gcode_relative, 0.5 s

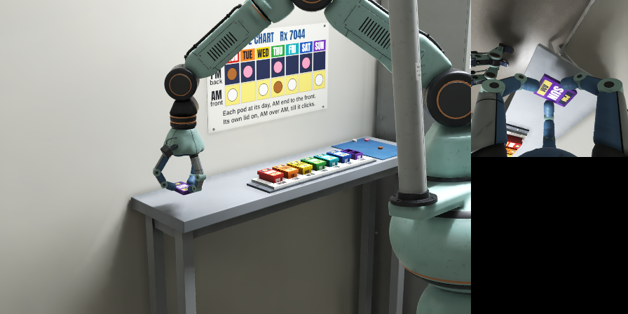R 395 407 905, 1 1 -100, 100 1 1, 38, tips 0 -25 132, 25 13 132, -25 13 133. Base. Camera -861 1261 1416, 75 -60 -28, -63 -78 -2

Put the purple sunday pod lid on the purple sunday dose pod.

G91 G1 X2.5 Y-92.5 Z9.1 A0.0 B0.0 C0.0 S23.0
